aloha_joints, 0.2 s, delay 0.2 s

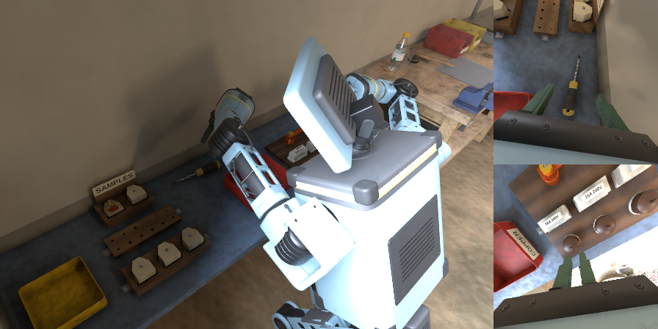R joints 125 60 -80 134 103 -99 93, 362 -240 155, 0 0 -100, -30 -95 0, 15. L joints 134 -4 -119 56 -86 100 -46, 616 104 125, 10 57 -81, 99 -16 0, 80. Torso joints 391. Base. Camera -182 706 973, 51 -52 -68, -66 -75 7
[2.331, -0.064, -2.076, 0.976, -1.494, 1.747, -0.809, 0.72, 2.176, 1.045, -1.395, 2.337, 1.804, -1.726, 1.625, 0.14, 0.391, 0.000, 0.000, 0.000]

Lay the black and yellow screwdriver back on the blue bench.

[2.355, -0.062, -2.061, 0.966, -1.482, 1.770, -0.832, 0.72, 2.176, 1.045, -1.395, 2.337, 1.804, -1.726, 1.625, 0.14, 0.391, 0.000, 0.000, 0.000]
